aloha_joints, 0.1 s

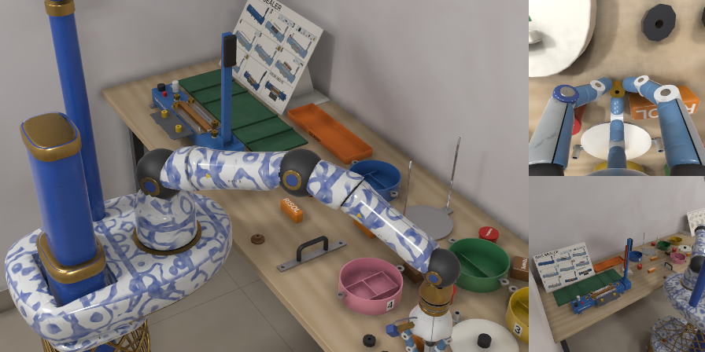R joints 53 68 -14 49 14 64 -114, 392 -536 18, -1 0 -100, 64 77 -1, 17, tips 0 -15 147, 15 8 147, -15 9 147. Torso joints 528. Base. Camera -443 -1284 1245, 42 70 -58, 86 -51 0
[0.917, 1.192, -0.238, 0.856, 0.239, 1.116, -1.988, 0.12, 0.000, -0.015, 0.147, 0.015, 0.008, 0.147, -0.015, 0.009, 0.147, 0.528, 0.000, 0.000, 0.000]

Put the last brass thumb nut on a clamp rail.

[0.917, 1.192, -0.238, 0.856, 0.239, 1.116, -1.988, 0.01, 0.000, -0.012, 0.145, 0.009, 0.005, 0.145, -0.011, 0.007, 0.145, 0.528, 0.000, 0.000, 0.000]
